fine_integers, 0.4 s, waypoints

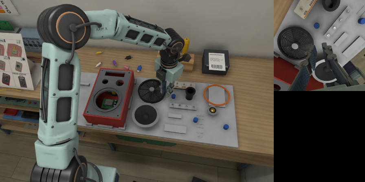R 464 -234 115, -2 3 -100, -62 -79 -1, 18. Base. Camera -47 -259 862, 55 17 -82, 17 -98 -9
46363,-23410,11535,-29482,10160,451,1843,0,0,0

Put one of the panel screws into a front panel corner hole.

44940,-35842,7339,-31211,3315,-2,1843,6,9,1
